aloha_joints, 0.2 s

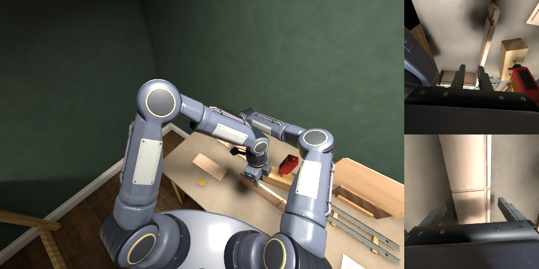R joints 13 75 41 64 -67 69 -17, 605 -116 848, 0 0 -100, -83 55 0, 110. L joints -27 53 28 97 -22 45 -54, 318 -175 992, -18 -32 -93, 87 -50 0, 26. Torso joints 575. Base. Camera 49 12 1583, 62 11 -78, 17 -99 0
[-0.465, 0.917, 0.492, 1.694, -0.388, 0.778, -0.949, 0.24, 0.227, 1.305, 0.712, 1.115, -1.167, 1.202, -0.297, 1.00, 0.575, 0.000, 0.000, 0.000]

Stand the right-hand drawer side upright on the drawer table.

[-0.465, 0.917, 0.493, 1.694, -0.388, 0.779, -0.949, 0.24, 0.230, 1.324, 0.700, 1.107, -1.173, 1.184, -0.299, 1.00, 0.575, 0.000, 0.000, 0.000]
